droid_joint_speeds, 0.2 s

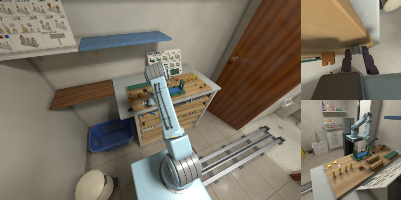R joints 1 53 -23 103 59 74 12, 602 -23 884, 24 65 -72, -94 35 1, 24. Torso joints 553. Base. Camera 16 156 1542, 65 -25 -72, -35 -94 0

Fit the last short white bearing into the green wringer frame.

[-0.03, -0.26, -0.07, 0.00, -0.25, 0.10, 0.24, 0.80, -0.001, 0.000, 0.000, 0.00]
